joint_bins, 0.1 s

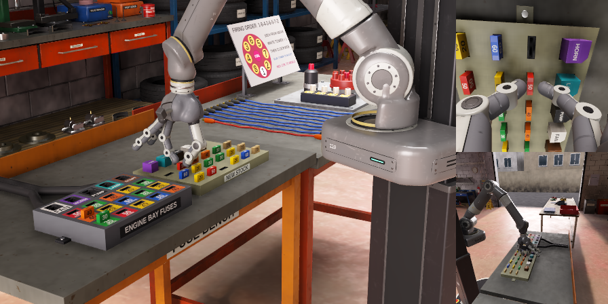R joints 51 35 -21 110 10 41 -27, 264 -490 29, 3 -5 -100, 37 -93 6, 16, tips 0 -20 176, 30 125 157, 0 19 178, -30 124 157. Torso joints 773. Base. Camera 1146 989 563, -55 -78 -29, -82 58 -2

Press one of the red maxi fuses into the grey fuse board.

128 128 128 128 128 128 128 25 128 129 128 128 128 128 128 127 128 128 128 128 128 128 128 128
